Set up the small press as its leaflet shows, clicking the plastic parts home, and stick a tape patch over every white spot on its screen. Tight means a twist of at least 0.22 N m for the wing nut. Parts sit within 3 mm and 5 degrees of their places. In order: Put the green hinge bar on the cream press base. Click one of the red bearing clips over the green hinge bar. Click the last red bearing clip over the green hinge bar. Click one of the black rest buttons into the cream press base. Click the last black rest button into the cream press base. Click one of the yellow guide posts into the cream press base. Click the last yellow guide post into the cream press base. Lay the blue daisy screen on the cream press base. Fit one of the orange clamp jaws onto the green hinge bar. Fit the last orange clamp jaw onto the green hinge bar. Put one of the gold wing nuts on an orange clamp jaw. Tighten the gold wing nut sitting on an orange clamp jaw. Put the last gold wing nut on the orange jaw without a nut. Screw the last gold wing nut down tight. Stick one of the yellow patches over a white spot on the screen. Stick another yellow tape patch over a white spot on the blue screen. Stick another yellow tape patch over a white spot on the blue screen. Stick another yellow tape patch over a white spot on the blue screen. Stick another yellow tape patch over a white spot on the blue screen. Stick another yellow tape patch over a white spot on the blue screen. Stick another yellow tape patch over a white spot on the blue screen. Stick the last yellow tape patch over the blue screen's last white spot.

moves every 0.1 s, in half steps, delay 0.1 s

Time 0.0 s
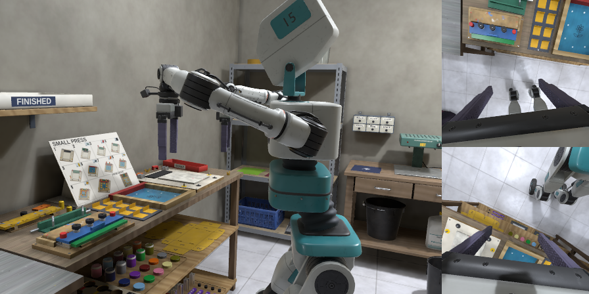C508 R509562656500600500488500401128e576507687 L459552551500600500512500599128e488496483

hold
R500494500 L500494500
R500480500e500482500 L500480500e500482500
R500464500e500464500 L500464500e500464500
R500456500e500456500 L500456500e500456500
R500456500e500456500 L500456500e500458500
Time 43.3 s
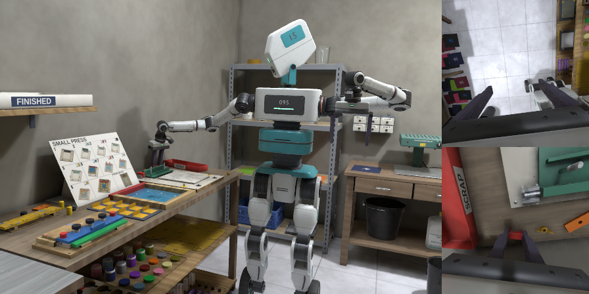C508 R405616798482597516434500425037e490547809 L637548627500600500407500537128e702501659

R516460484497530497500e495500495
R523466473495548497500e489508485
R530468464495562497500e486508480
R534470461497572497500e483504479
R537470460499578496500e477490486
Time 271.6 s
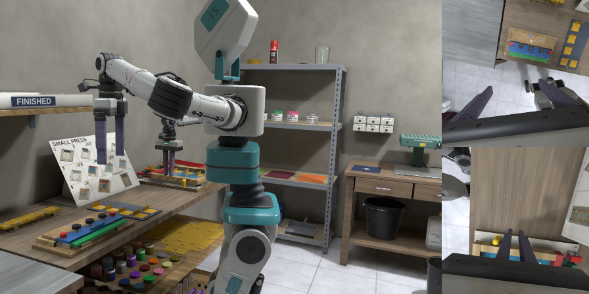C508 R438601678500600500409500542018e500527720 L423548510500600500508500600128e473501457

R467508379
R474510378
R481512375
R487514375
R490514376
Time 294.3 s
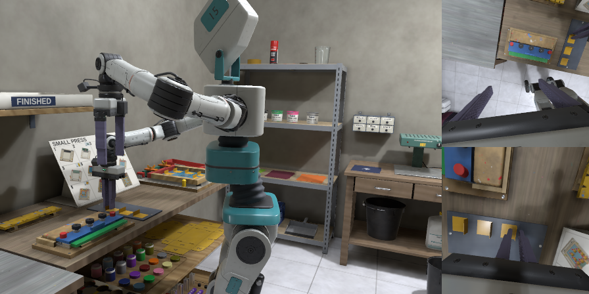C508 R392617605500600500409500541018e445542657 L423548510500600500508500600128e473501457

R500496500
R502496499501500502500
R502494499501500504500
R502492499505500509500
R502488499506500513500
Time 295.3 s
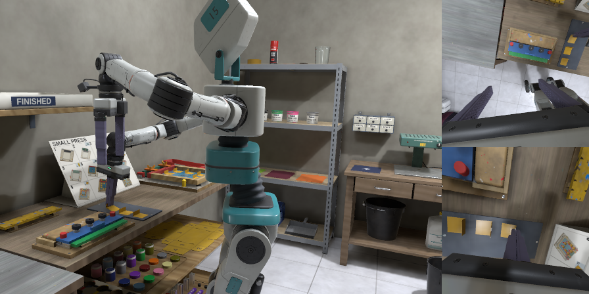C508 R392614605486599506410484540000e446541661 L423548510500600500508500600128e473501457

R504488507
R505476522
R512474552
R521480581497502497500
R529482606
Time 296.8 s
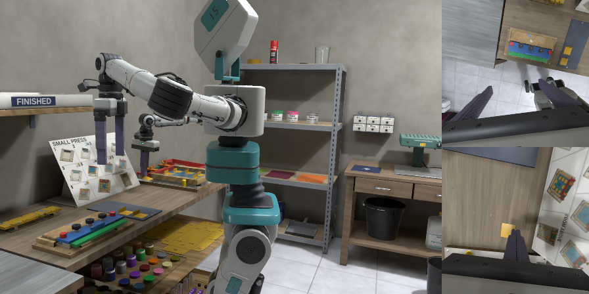C508 R414600685494600502409494541000e485527715 L423548510500600500508500600128e473501457

R534500625499500496500
R533500624499502496500
R532500622499502496500
R530502613499500496500
R527500598
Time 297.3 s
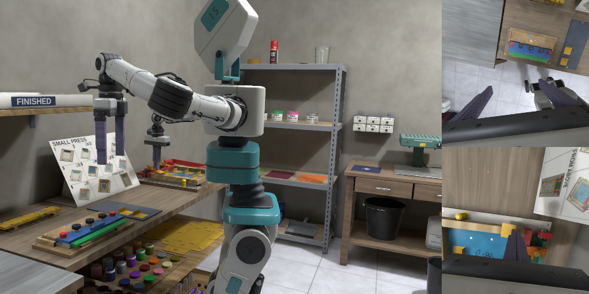C508 R423600719499600500409499542000e498523720 L423548510500600500508500600128e473501457

R518500568500500497500
R511500541
R504500517
R502500506
hold
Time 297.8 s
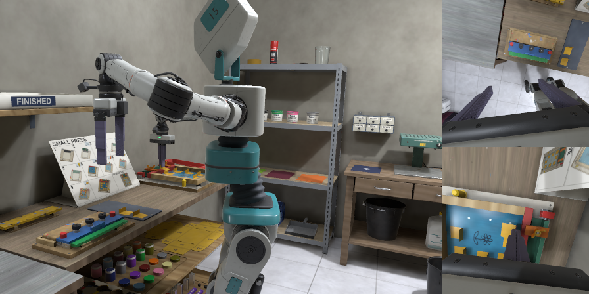C508 R426600730500600500409500542000e500522721 L423548510500600500508500600128e473501457

R500500500
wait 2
R495516491
R492532484
R490536485
R492530491
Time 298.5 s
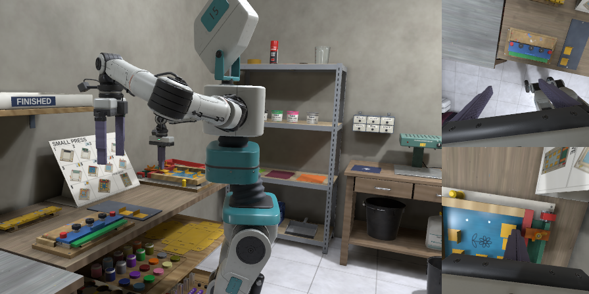C508 R425604727500600500409500542000e498524720 L423548510500600500508500600128e473501457

R496524495
R500520500
R500518500500498500500
R499516498
R499514498
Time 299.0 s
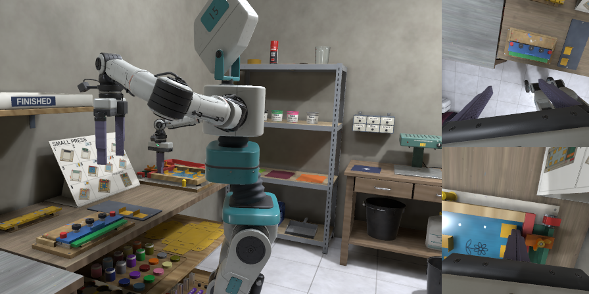C508 R424610727500600500409500541000e497526720 L424548510500600500508500600128e473501457

hold
R500506500
R500496500
R499494498
hold
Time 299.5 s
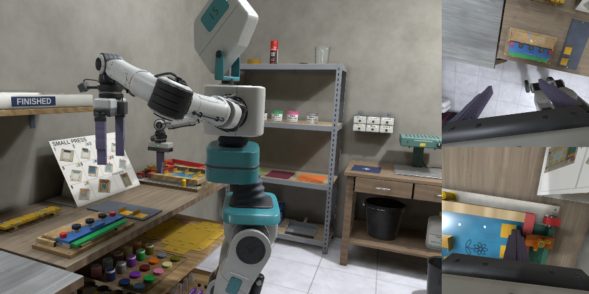C508 R424610727500600500409500541000e497526720 L423548510500600500508500600128e473501457

hold
hold
R499496498500500500510
R499500498500500500509
R499498498
hold
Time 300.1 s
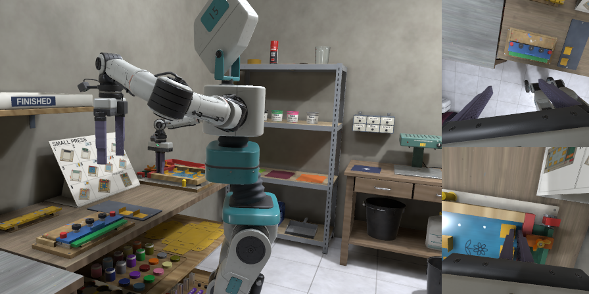C508 R424610726500600500409500541009e497526720 L423548510500600500508500600128e473501457

R501496502
R501490502
R499478496
R498468486500500500510
R498470463
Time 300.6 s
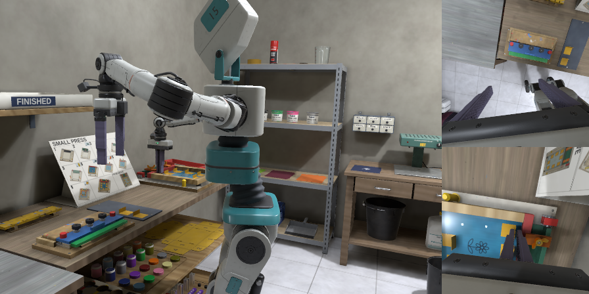C508 R424606726500600500409500541008e497525720 L423548510500600500508500600128e473501457

R493480435
R487490407
R485494385e472504492
R485494377
R485494377
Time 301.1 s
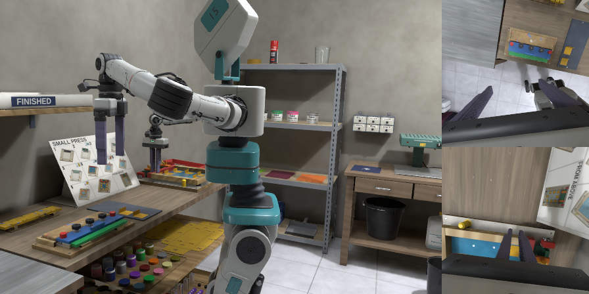C508 R420601698500600501409500541018e492525718 L423548510500600500508500600128e473501457

R485498377
R483500376
R484502375
R485502377
R484506378
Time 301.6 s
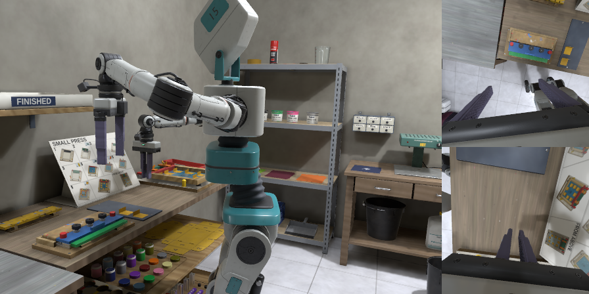C508 R416601664500600500409500541018e476532709 L423548510500600500508500600128e473501457

R484508378
R485510377
R484512378e434516425
R484516378e438512419
R484516378e444516411
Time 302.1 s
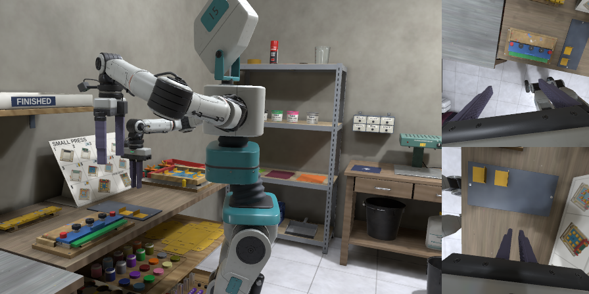C508 R411604629500600500409500541018e457537689 L423548510500600500508500600128e473501457

R485516379
R486518384
R488518401
R490516422
R493518454
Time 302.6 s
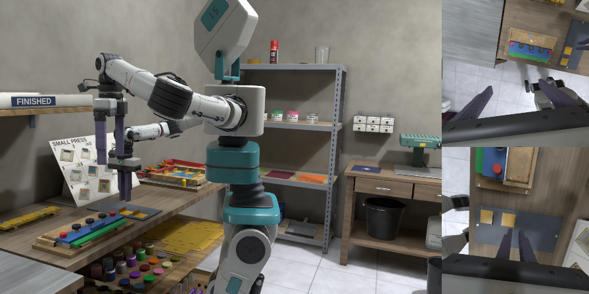C508 R408609600501600501409500541018e446540664 L423548510500600500508500600128e473501457

R497522481
R499516496
hold
R500500500
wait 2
R500518500
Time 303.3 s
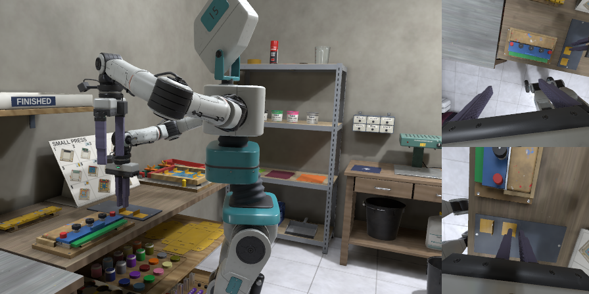C508 R408612598500600500409500541018e446542662 L423548510500600500508500600128e473501457

R500532497
R500522497
R500506500500500500482
R500498500
hold
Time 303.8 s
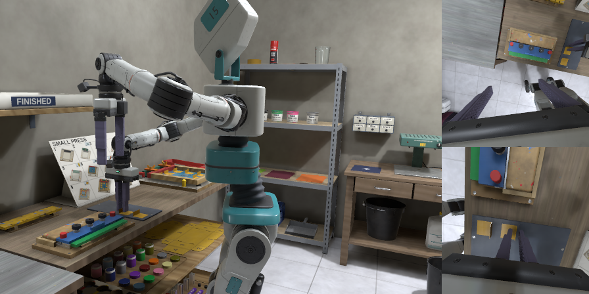C508 R408617597500600500409500541018e447544661 L423548510500600500508500600128e473501457

R500496500
R500496500
R502496499501498502500
R502494499503498503500
R503490500505500509500
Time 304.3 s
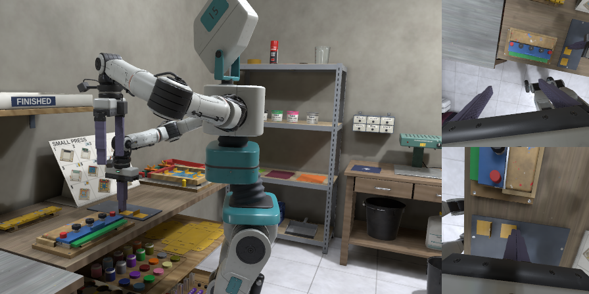C508 R407616597499600501409499541000e447543661 L423548510500600500508500600128e473501457

R504488499507500515500
R504484499507498515500
R503480497506498513500
R502480499504500507500
hold
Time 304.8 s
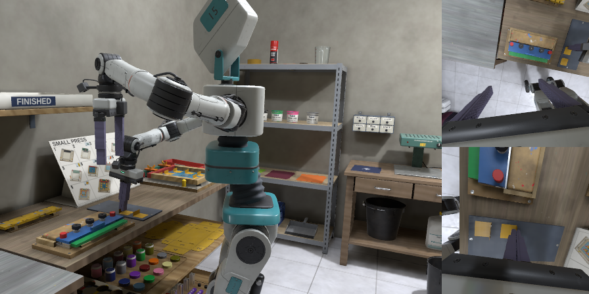C508 R408616597486599507410484541000e447543662 L423548510500600500508500600128e473501457

hold
R503484500497500513500
R503484500496500527500
R504486499493500529500
R504500502494502524500
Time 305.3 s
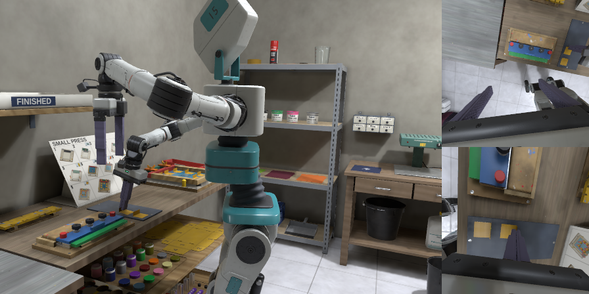C508 R408614597475597505412475541000e448543665 L423548510500600500508500600128e473501457

R501502502496502514500
hold
hold
hold
R502486509
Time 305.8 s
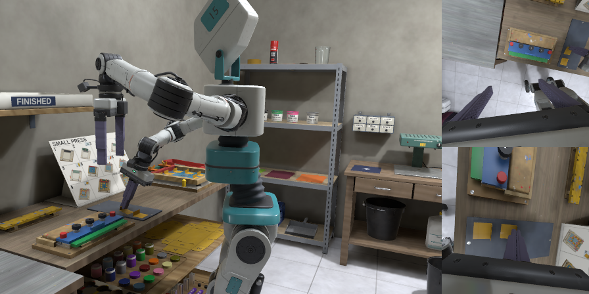C508 R408614597464593502416466543000e450545669 L423548510500600500508500600128e473501457

R505474522500500497500
R512476552499500496500
R518480581499500493500
R523480606501500492500
R528480620501498489500
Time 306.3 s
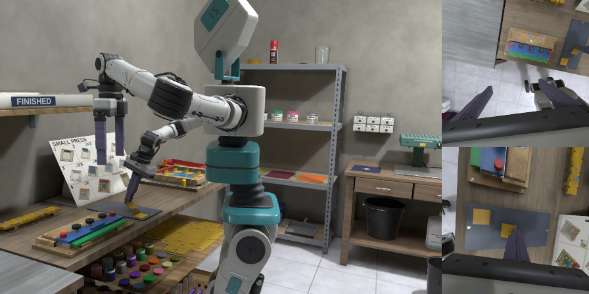C508 R411608611467594502415470543000e456540686 L423548510500600500508500600128e473501457

R529480625500498487500
R529478625501500489500
R530480623501500489500
R530484623501500489500
R531486625501500489500
